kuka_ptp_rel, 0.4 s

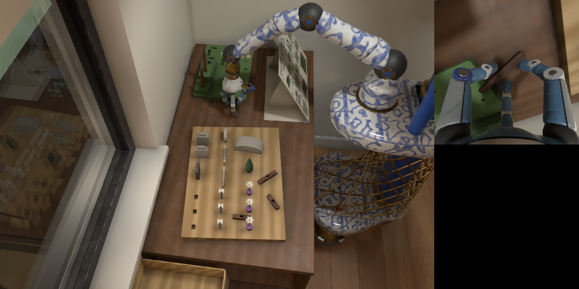R joints 13 60 14 72 -7 52 -38, 627 -21 39, -3 12 -99, 81 59 4, 41, tips 0 -26 146, 29 17 146, -23 13 147. Torso joints 548. Base. Camera 490 1153 1299, 11 -60 -79, -99 -14 -4

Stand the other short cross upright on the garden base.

PTP_REL {A1 5.35, A2 2.76, A3 4.43, A4 -3.22, A5 3.82, A6 3.55, A7 -5.86}
